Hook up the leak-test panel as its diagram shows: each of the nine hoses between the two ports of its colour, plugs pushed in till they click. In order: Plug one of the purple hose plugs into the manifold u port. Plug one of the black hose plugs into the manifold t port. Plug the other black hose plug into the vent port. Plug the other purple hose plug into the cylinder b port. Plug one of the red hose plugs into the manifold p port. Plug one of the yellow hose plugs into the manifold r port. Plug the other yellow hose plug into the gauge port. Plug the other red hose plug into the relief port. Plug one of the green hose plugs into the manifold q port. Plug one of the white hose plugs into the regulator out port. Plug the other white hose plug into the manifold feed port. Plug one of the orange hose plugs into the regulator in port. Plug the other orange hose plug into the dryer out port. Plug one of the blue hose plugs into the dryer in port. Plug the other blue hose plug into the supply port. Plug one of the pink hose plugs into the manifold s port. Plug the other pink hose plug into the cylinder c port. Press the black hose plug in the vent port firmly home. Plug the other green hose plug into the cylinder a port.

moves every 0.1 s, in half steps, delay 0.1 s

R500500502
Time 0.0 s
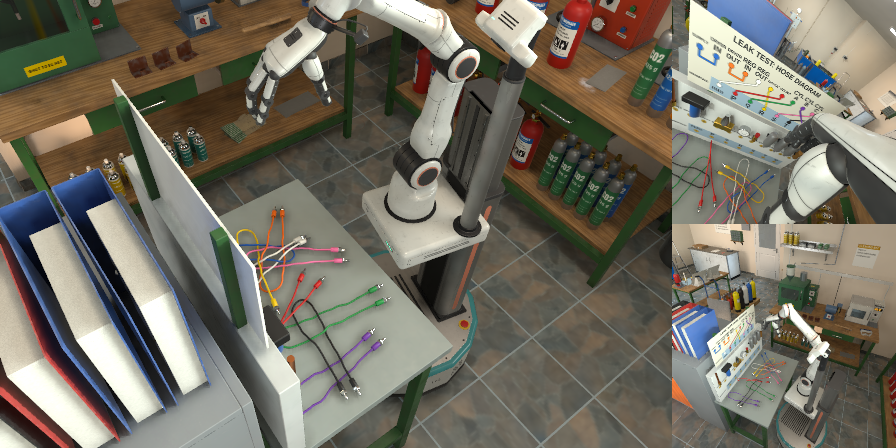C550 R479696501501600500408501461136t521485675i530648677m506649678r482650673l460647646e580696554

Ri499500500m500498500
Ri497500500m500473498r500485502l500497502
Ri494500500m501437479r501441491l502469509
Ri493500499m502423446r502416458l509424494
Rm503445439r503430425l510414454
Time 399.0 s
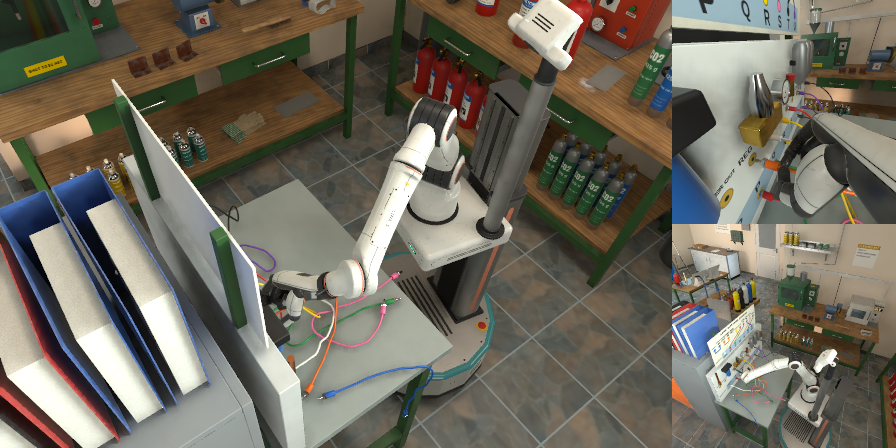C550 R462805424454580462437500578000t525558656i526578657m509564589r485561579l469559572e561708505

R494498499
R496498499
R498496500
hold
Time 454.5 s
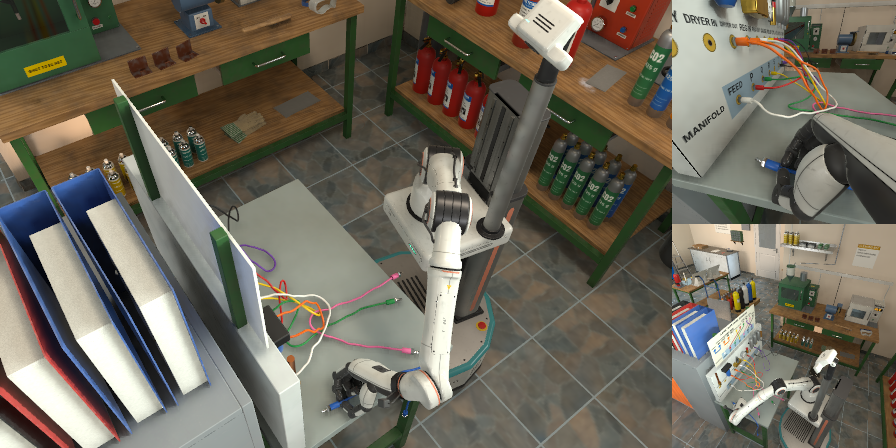C550 R509854390452583473451500587000t524554655i526580657m509562606r486557594l470555585e573746467

Rt500503500i500500499
Rt500504499
Rt500505499
hold
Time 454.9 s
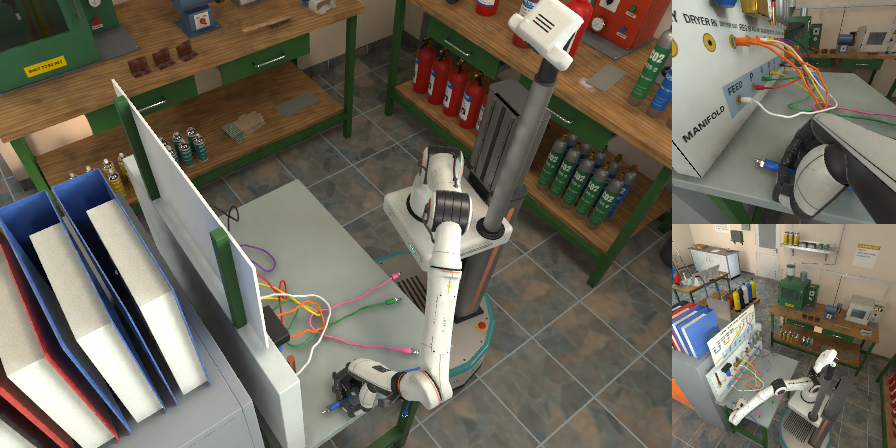C550 R509854390452583473451500587000t525556655i526580657m509562606r486557594l470555585e573746467

Rt500504500
Rt500504500
Rt500505500i500499500
Rt500501499i500498499
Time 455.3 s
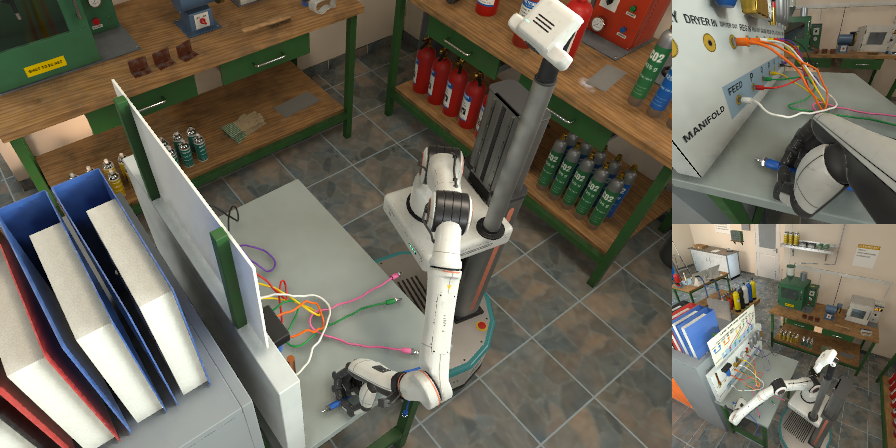C550 R509854390452583473451500587000t524559655i526582657m509562606r486557594l470555585e573746467

Rt501507496i501492496m500499497r500500497l500500498
Rt502512493i502486493m500499495r500500496l501500496
Rt502516491i503484491r500500496l501501496
Ri503486492m500500495r500500496l501501496
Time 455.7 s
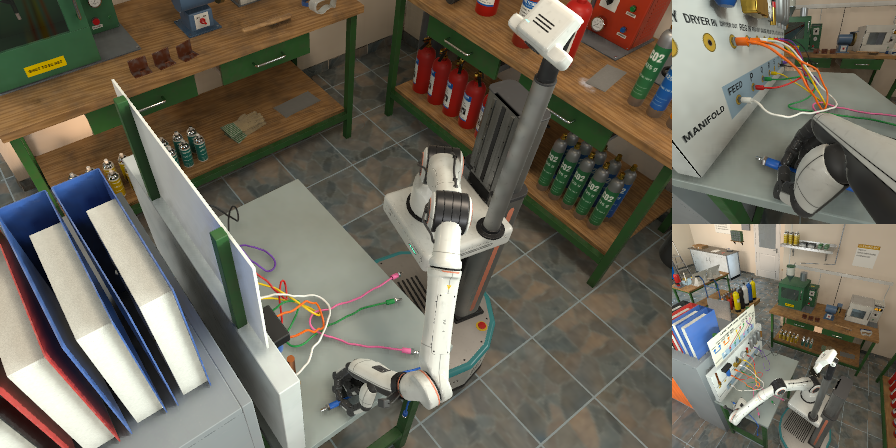C550 R509854390452583473451500587000t525560655i526579656m509562602r486557591l470555582e573746467

Rt502514492i503487493m500500495r500500496l501501496
Rt501513493i502488494r500500496
Rt500508495i500492496m500500496r500501496l500501497
Rt500507496i500494497m500500496r500501496l500501497
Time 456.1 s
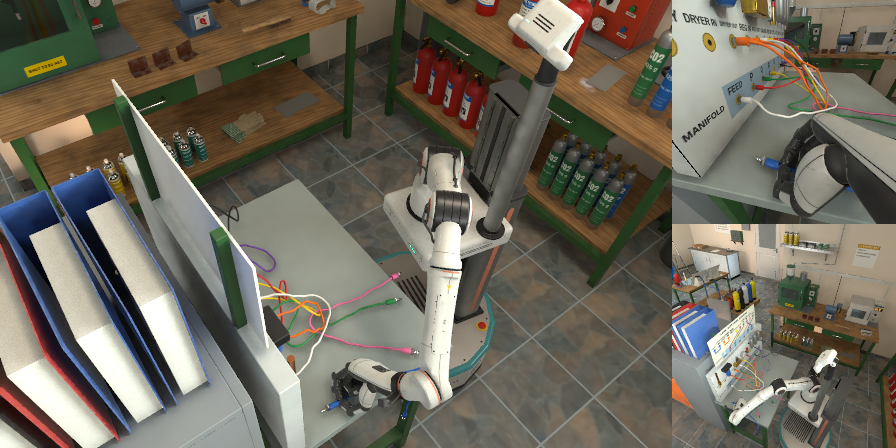C550 R509854390452583473451500587000t525559655i527580657m509562597r486557586l470557578e573746467

Rm500500496r499501496l500501497
R502500502m500500496r499501496l500501497
Rm500501497
Rm500501497r500502498l500501498
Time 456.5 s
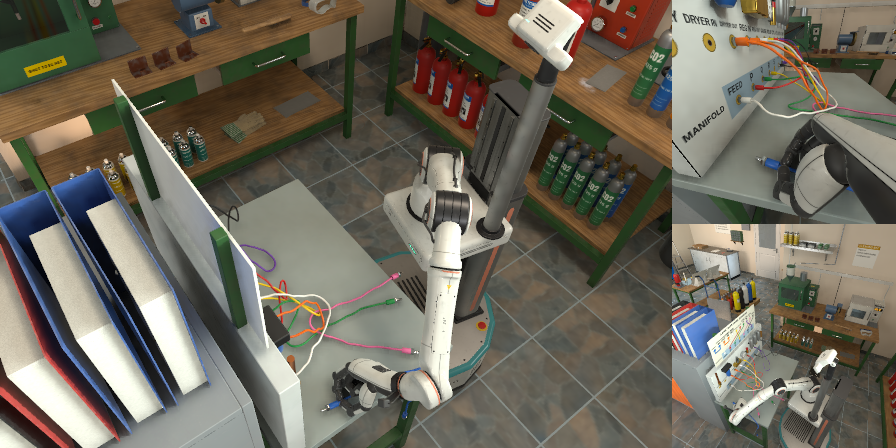C550 R509854390451583473451500587000t525559655i526580657m509562591r486558581l469558574e573746467

R500492502t501510495i502491496m500502498
R500478502t501511494i502490495r500502499
R500466502t500508496i501493497m500501499r499502499
R502462502
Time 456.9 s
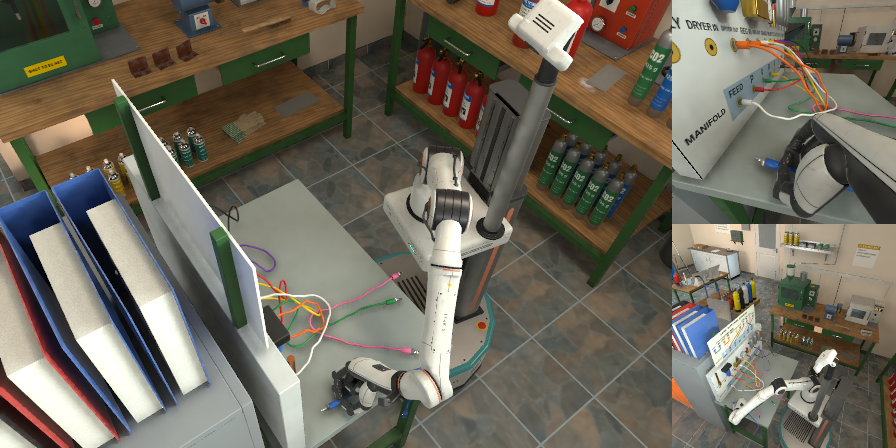C550 R509851390451583473451500587000t525559655i527579657m509564589r486560580l469559572e573745467

R502470502
R500484502
hold
hold
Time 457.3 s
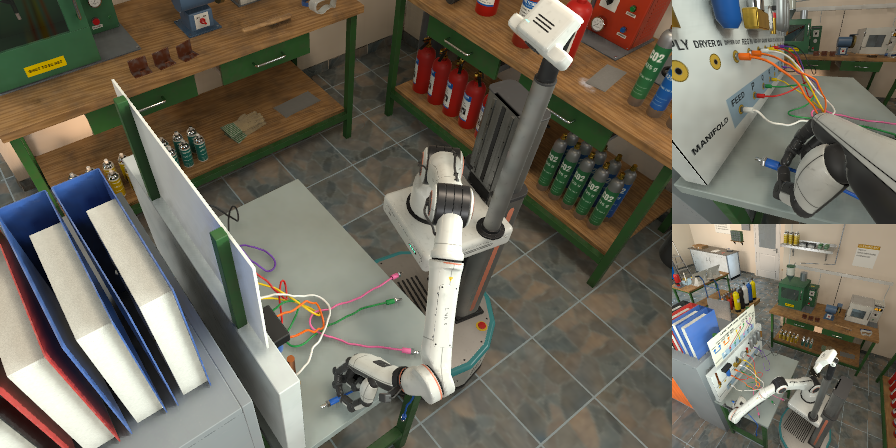C550 R509846390452583473451500587000t525559655i526580657m509564589r485561579l469559572e573741469

hold
hold
R509476507
R516450514
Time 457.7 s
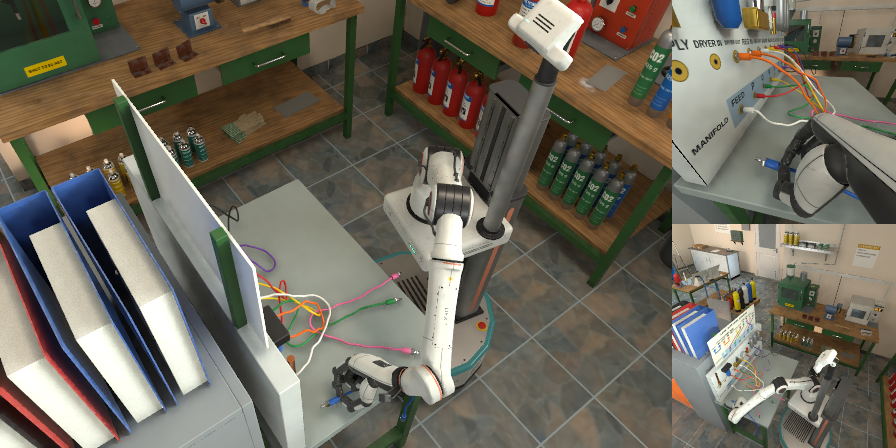C550 R509846391452583473451500587000t525559655i526580657m509564589r485561579l469559572e573742469

R526426519498498502500t500509495i501492496
R529412522497496504500i501493496
R533402524495496507500t501510494i502491495
R535402525495496507500t501511494i502490495
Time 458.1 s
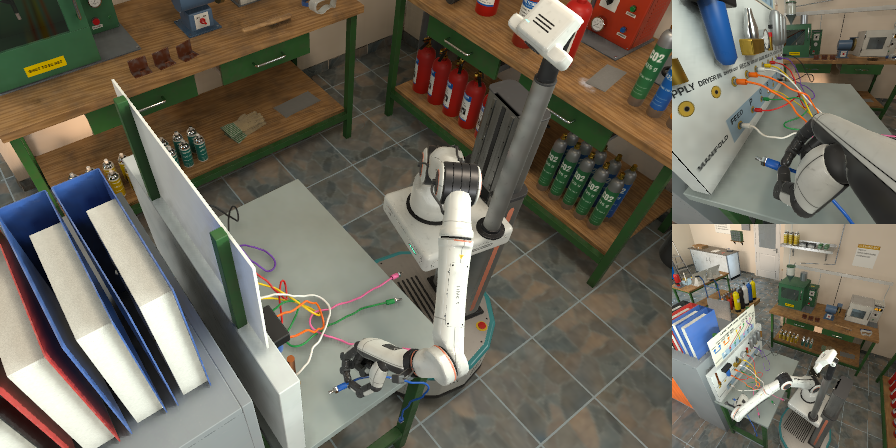C550 R515829394450581469449501586000t525559655i526580657m509564589r485561579l469559572e576730476

R539404523495496509500t501513493i502488494
R539404523495496509500t501514492i502487493
R542404520493494509500t502516491i503486492
R542402520493494509500
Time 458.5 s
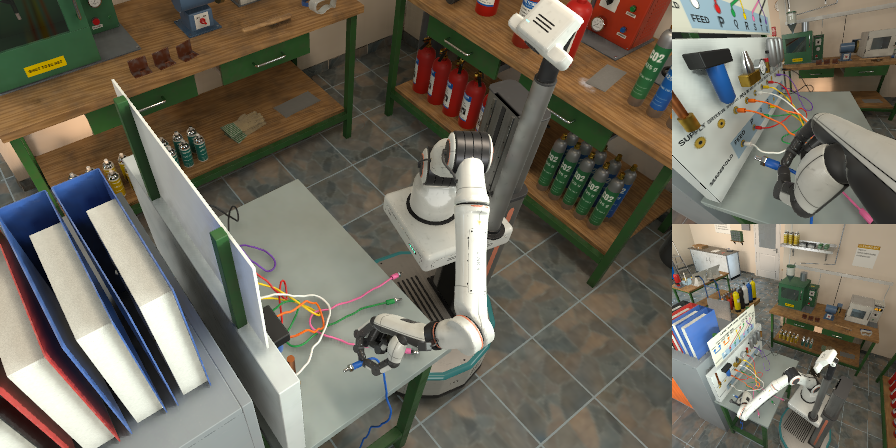C550 R523808398446576463445502583000t525559655i526579656m509564589r485561579l469559572e582717488

R544404520493494509500
R544406520492494511500
R544406520492496511500
R546404518493496509500
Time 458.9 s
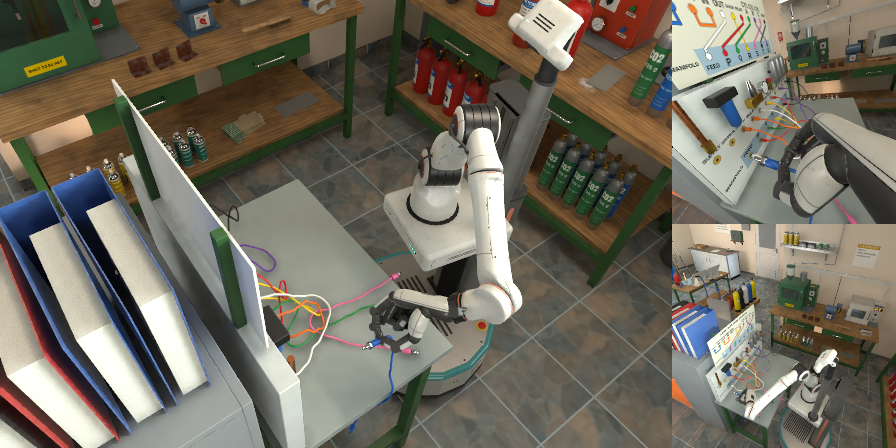C550 R532787402443569455440503580000t525559655i527579657m509564589r485561579l469559572e586707501

R546404518493494509500
R542406518493494509500
R542406518492494511500
R540408517492494511500
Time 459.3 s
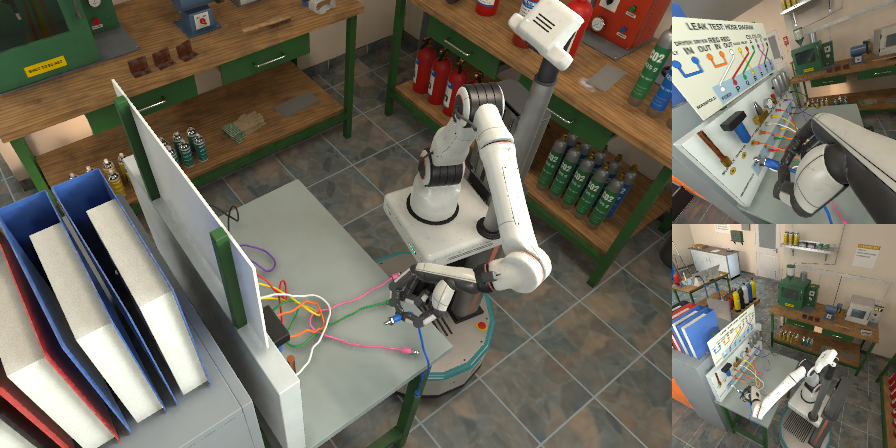C550 R542765405441562448436503577000t525559655i527579657m509564589r485561579l469559572e589701513

R538410519493494509500
R538408519493494509500
R534408517493496509500
R532410516493496509500
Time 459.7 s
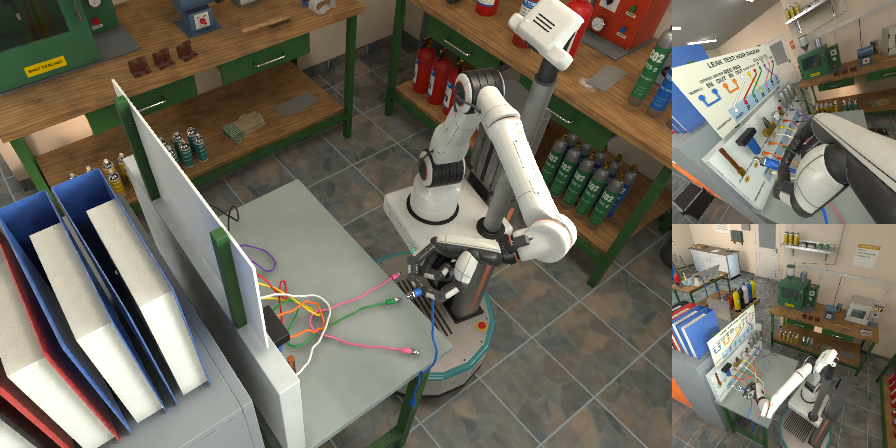C550 R551745409440554442432503573000t525559655i527579657m509564589r485561579l469559572e590698523

R530410516493494509500
R528414518493494509500
R526412516493494509500
R524416515493494509500
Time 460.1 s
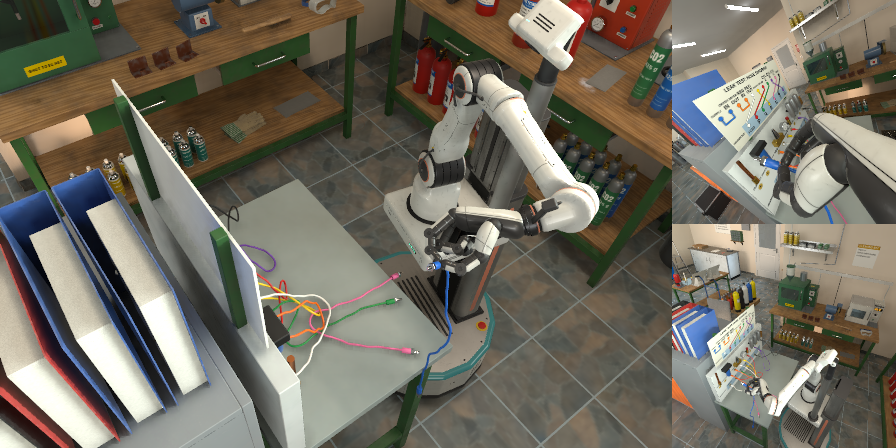C550 R558725412439547436429502570000t525559655i527579656m509564589r485561579l469559572e590697529

R522416517491496509500
R522416517491494509500
R522416517493494509500
R522416515495496507500
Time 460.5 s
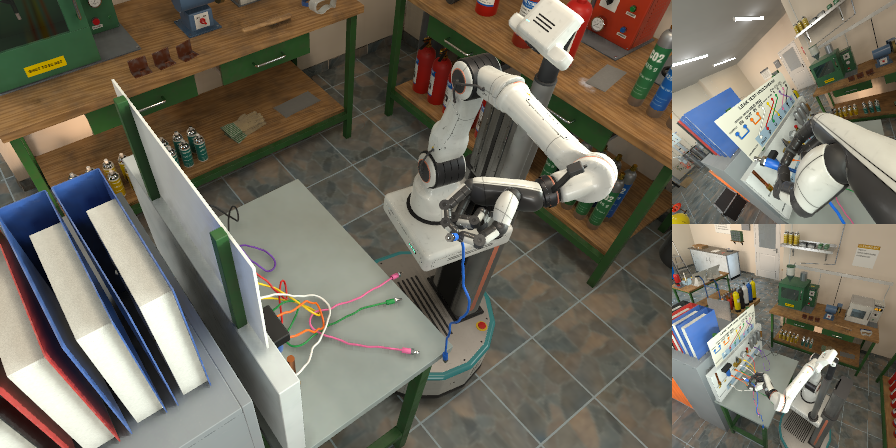C550 R563706415439540431425501567000t525559655i527579656m509564589r485561579l469559572e589696534

R522416515495496507500
R520418517495496505500
R517420522496498503500
R511430528
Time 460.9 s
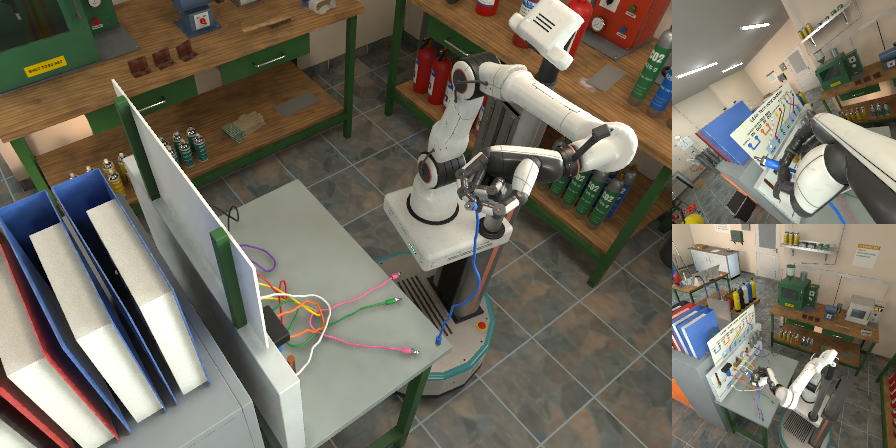C550 R569688418440536429424500565000t525559655i527579656m509564589r485561579l469559572e590696534

R498456532
R485486536
R479500538
R479506534
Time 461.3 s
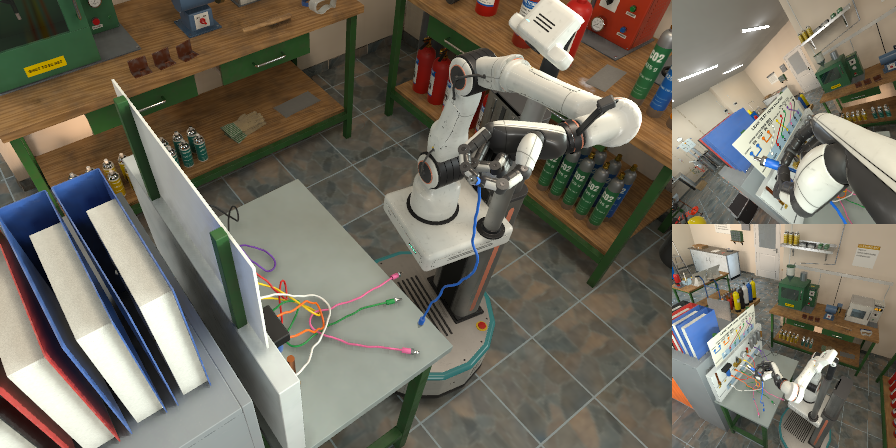C550 R568680425440534428424500564000t525559655i527579656m509564589r485561579l469559572e589695538

R482506530
R480506530
R480506532
R480506532
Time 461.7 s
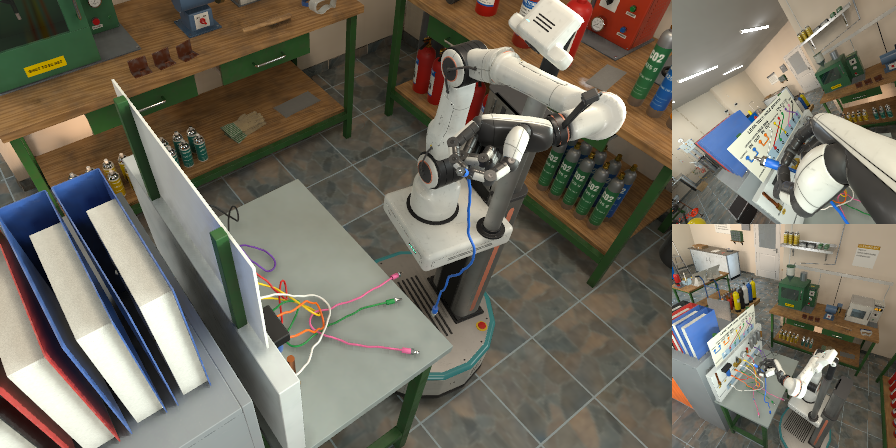C550 R564682432440534428423500564000t525559655i527579656m509564589r485561579l469559572e585695545

R482506532
R482506532
R482506532
R480508530
